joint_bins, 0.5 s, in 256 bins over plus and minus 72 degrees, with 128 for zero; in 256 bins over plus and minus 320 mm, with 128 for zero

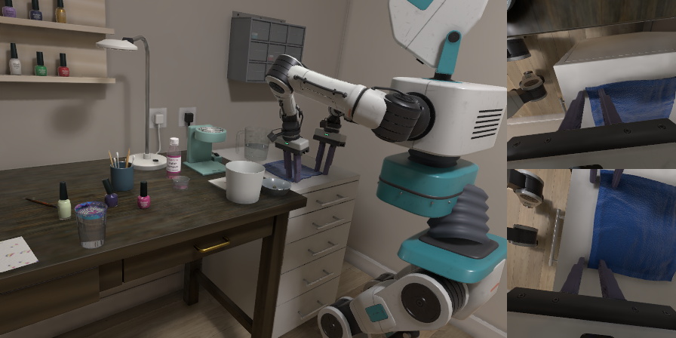R joints 63 29 -63 83 -109 94 -46, 519 -138 -12, -1 14 -99, 100 5 0, 32. L joints 104 17 -127 83 -60 48 -38, 510 40 -11, 1 -26 -97, 100 3 0, 32. Torso joints 246. Camera -371 1031 438, 71 -63 -31, -64 -76 10

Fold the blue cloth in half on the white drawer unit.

128 128 128 128 128 128 128 9 128 128 128 128 128 128 128 2 128
